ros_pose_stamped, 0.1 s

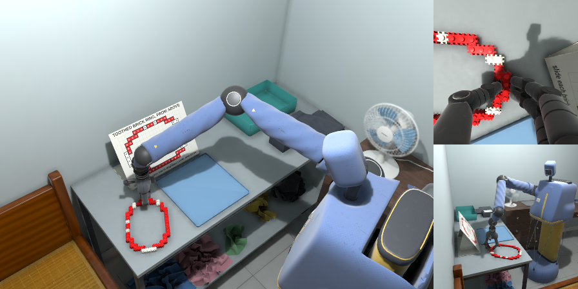R 889 132 804, 4 -3 -100, 73 -68 5, 15, tips 0 -19 177, 15 19 178, -15 19 178. Base. Camera -61 921 2320, 41 -59 -69, -80 -60 3
pose: {position: {x: 0.8886, y: 0.1317, z: 0.8039}, orientation: {x: 0.916, y: 0.399, z: 0.014, w: 0.024}}
gripper: {position: 0.0152}
thumb: {thumb_x: 0.0000, thumb_y: -0.0191, thumb_z: 0.1765}
index: {index_x: 0.0152, index_y: 0.0186, index_z: 0.1781}
middle: {middle_x: -0.0152, middle_y: 0.0186, middle_z: 0.1782}
base: {forward: 0.0000, left: 0.0000, turn_left: 0.000}

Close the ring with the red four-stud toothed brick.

pose: {position: {x: 0.8886, y: 0.1318, z: 0.8039}, orientation: {x: 0.916, y: 0.399, z: 0.014, w: 0.024}}
gripper: {position: 0.0211}
thumb: {thumb_x: 0.0000, thumb_y: -0.0227, thumb_z: 0.1768}
index: {index_x: 0.0152, index_y: 0.0220, index_z: 0.1783}
middle: {middle_x: -0.0152, middle_y: 0.0220, middle_z: 0.1784}
base: {forward: 0.0000, left: -0.0001, turn_left: 0.000}
